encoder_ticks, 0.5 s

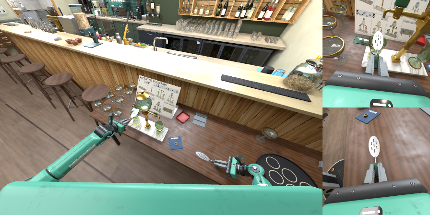R joints -27 24 18 95 -97 69 -90, 347 -375 17, 40 67 -63, 86 -52 -1, 11. L joints 5 45 -30 105 -149 27 11, 595 266 146, 76 -38 -52, -44 -90 0, 11. Torso joints 808. Base. Camera 131 1 817, 67 1 -74, 1 -100 0
1741,2319,2249,3134,947,2828,1021,11,2107,2557,1711,3240,357,2360,2173,11,808,0,0,2048

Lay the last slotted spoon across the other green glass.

1727,2322,2259,3185,938,2820,1076,0,2101,2562,1716,3250,357,2363,2177,32,808,0,0,2048
